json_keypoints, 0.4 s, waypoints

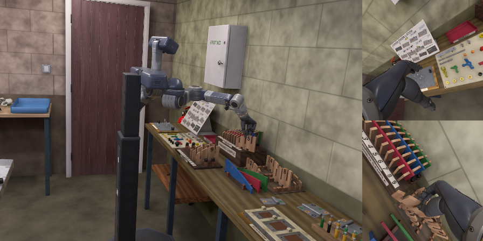R 555 -230 217, -1 -19 -98, 94 35 -7, 0, tips 15 40 124, 24 55 126, 6 55 125, -10 42 56, -22 42 51. L 221 611 289, -1 0 -100, -97 -26 1, 96, tips 15 12 123, 21 -106 124, 4 -106 125, -13 -107 122, -28 -104 102. Base. Camera -466 -1918 710, 32 92 -22, 95 -32 7
{"right": {"points": [556.3, -207.9, 334.9, 546.0, -233.7, 217.7, 564.7, -226.8, 216.2], "thumb": [15.4, 40.2, 123.7], "index": [23.6, 55.4, 125.6], "middle": [5.9, 54.7, 125.0], "ring": [-10.0, 41.9, 56.1], "little": [-22.0, 41.6, 50.8]}, "left": {"points": [222.0, 611.2, 408.6, 165.0, 596.1, 289.1, 277.1, 626.1, 288.2], "thumb": [15.1, 12.1, 123.1], "index": [21.1, -105.7, 124.2], "middle": [4.0, -106.2, 125.3], "ring": [-12.5, -106.9, 121.5], "little": [-28.1, -104.4, 102.2]}, "base": [0.0, 0.0, 0.000]}

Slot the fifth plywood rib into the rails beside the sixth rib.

{"right": {"points": [475.5, -123.3, 338.6, 476.1, -151.5, 221.5, 490.1, -137.3, 219.9], "thumb": [17.1, 54.5, 118.0], "index": [22.0, 47.4, 122.6], "middle": [5.4, 47.7, 121.6], "ring": [-10.4, 41.4, 56.8], "little": [-21.7, 41.6, 50.6]}, "left": {"points": [222.1, 610.9, 408.3, 165.1, 595.9, 288.8, 277.1, 625.8, 287.9]}, "base": [-0.2, -0.1, 0.000]}
